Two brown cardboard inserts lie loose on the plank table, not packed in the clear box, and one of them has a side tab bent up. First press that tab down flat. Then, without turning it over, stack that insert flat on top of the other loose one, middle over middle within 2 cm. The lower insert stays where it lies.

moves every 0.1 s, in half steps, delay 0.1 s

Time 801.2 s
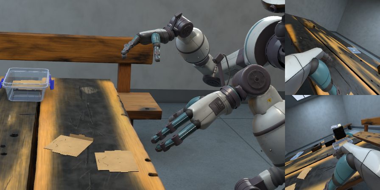C517 R509591680476560424404498529119t521486652i530630654m506630655e609629783 L527600506428563529532492594119t521513652i530370654m506370654e652647490

hold
Rt509505502i500504498m500501500
Rt546532501i502518492m500511498
Rt571569484i504529484m500528494
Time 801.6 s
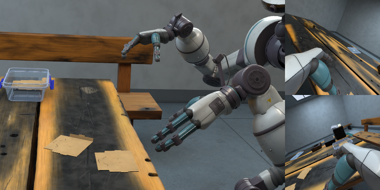C517 R509591680476560424404498529119t524487652i530630653m506630655e609629783 L527600506428563529532492594119t521513652i530370654m506370654e652647490

Rt560598459i506534476m500542485
Rt511604443i506530473m501543476
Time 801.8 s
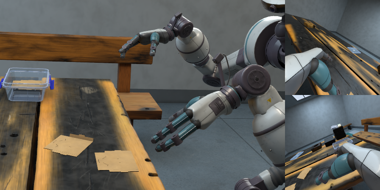C517 R509591680476560424404498529107t570518652i532648645m506644653e609629783 L527600506428563529532492594119t521513652i530370654m506370654e652647490

Rt478574456i504520481m501523484
Rt476534481i501507493m500512489
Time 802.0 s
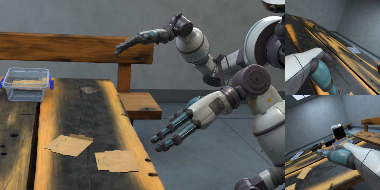C517 R509591680476560424404498529050t596606604i537670628m506681635e609629783 L527600506428563529532492594119t521513652i530370654m506370654e652647490

Rt489508497i499499501m500502498
Rt496490509i491470522m499475516
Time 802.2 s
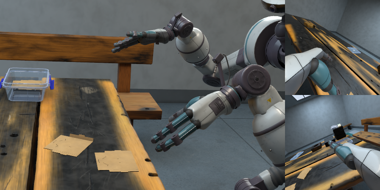C517 R509591680476560424404498529035t580623594i537673625m506685631e609629783 L527600506428563529532492594119t521513652i530370654m506370654e652647490

Rt490473515i489429532m499410521
Rt477457512i492406521m501379479
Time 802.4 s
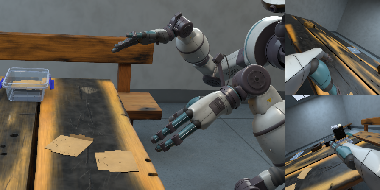C517 R509591680476560424404498529028t577622598i534662635m506679636e609629783 L527600506428563529532492594119t521513652i530370654m506370654e652647490

Rt463448498i497431504m503408444
Rt467457494m502463447
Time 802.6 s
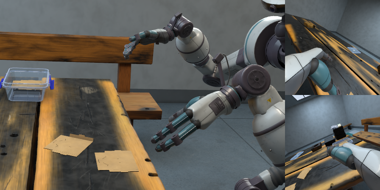C517 R509591680476560424404498529000t559591610i525583659m507571632e609629783 L527600506428563529532492594119t521513652i530370654m506370654e652647490

Rt481476494i500491498
Rt488491494i500500499m501499493
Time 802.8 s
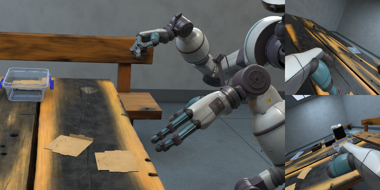C517 R509591680476560424404498529000t544567607i526561654m508556600e609629783 L527600506428563529532492594119t521513652i530370654m506370654e652647490

Rt489492497i499503500
R496502493501498502500t491495495 L494502505498502499500
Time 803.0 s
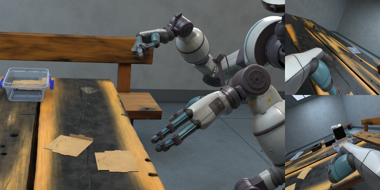C517 R509591680476560424404498529000t542561607i526557653m508555594e609629783 L527600506428563529532492594119t521513652i530370654m506370654e652647490

R491506483505496506500t498497499i500500499 L484502512494508500500
R482514463508490509500t497498497i500499500 L463506524488516498500
